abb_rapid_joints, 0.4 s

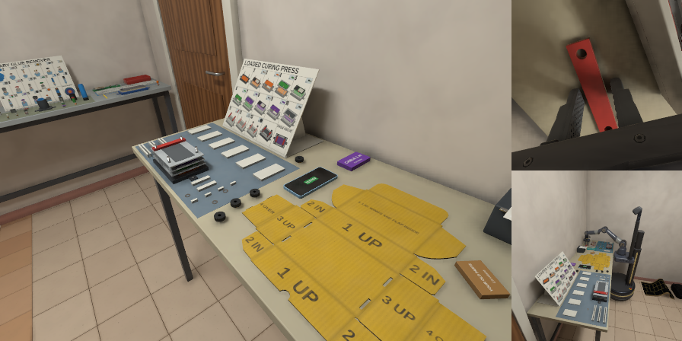R joints 13 66 37 0 77 89, 686 -145 12, 0 0 -100, -98 21 0, 33. Torso joints 456. Base. Camera 38 113 445, 49 70 -51, 79 -61 -7
MoveAbsJ [13.1,65.5,37.1,0.1,77.1,89.0], vmax, fine, tool0;
g_MoveTo 33.0;
Set_torso [455.6];
Set_base [0.0,0.0,0.0];

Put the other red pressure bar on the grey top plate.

MoveAbsJ [13.1,65.5,37.5,0.2,76.5,88.7], vmax, fine, tool0;
g_MoveTo 21.8;
Set_base [0.0,0.1,0.0];
